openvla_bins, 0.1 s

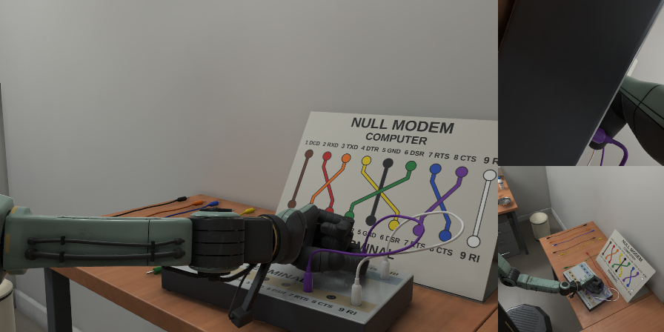R 177 138 734, 97 23 4, 1 -20 98, 0, tips 22 43 128, 24 68 131, 8 54 75, -14 52 68. Base. Camera 326, 0 -99 -17

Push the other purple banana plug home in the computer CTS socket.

128 128 128 128 128 128 3 128 126 128 127 130 128 128 128 128 128 128 128 128 128 128
